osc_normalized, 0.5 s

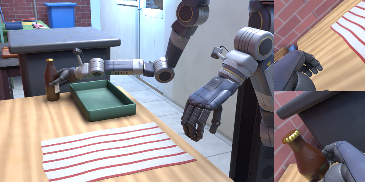R 622 -531 885, 90 1 -44, 1 -100 0, 54, tips 15 11 124, 21 79 125, 4 82 125, -13 82 122, -27 78 109. L 342 297 963, 0 0 -100, -100 0 0, 45, tips 15 -17 124, 21 -77 125, 4 -77 125, -12 -78 122, -27 -80 109. Base. Camera 725 870 1287, -33 -89 -31, -94 35 0

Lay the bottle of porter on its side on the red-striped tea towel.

[-0.006, 0.035, 0.250, -0.067, 0.056, 0.064, 0.20, -0.005, 0.015, -0.014, 0.001, -0.023, -0.008, -0.001, -0.023, -0.007, 0.005, -0.008, 0.000, 0.000, -0.021, 0.000, 0.147, 0.022, -0.131, -0.009, 0.008, 0.002, 0.05, 0.000, 0.000, 0.000, 0.000, 0.000, 0.000, 0.000, 0.000, 0.000, 0.000, 0.000, 0.000, 0.000, 0.000, 0.000, 0.000, 0.000, 0.000]
